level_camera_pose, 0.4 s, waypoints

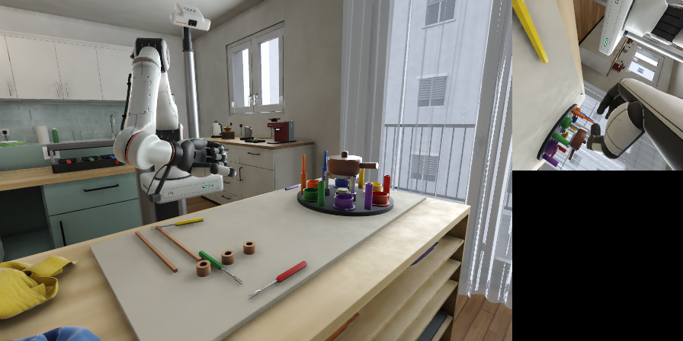R -64 162 771, 95 26 17, -20 10 98, 12, tips 24 43 155, 25 90 157, 9 62 105, -14 57 94, -30 55 85. Base. Camera 315, -1 20 98, 100 3 0
R484541443595526517480510598012t500500500i500500500m500500500r500500500l500500500 B500500500

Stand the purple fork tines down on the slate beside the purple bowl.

R496540461587522545451550571012m500500499
